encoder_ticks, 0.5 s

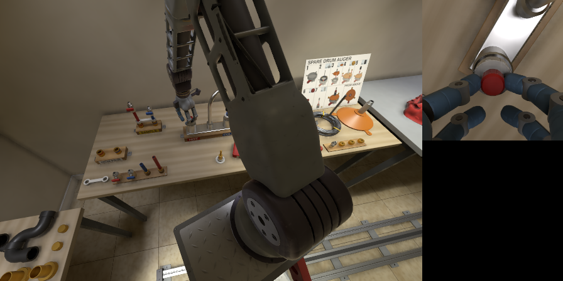R joints 0 46 106 0 29 165, 750 1 143, 0 0 -100, -96 -27 0, 20, tips 19 -18 147, 18 19 147, -18 16 147, -18 -16 147. Torso joints 538. Base. Head -28 54. Camera 199 156 721, 53 -27 -81, -46 -89 0
2046,2570,3249,2046,2374,3920,20,19,-18,147,18,19,147,-18,16,147,-18,-16,147,538,0,0,2048,1734,2658

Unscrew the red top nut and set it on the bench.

2050,2563,3267,2044,2363,3635,3,19,0,140,18,-6,136,-18,-7,137,-18,5,136,538,0,0,2048,1733,2658
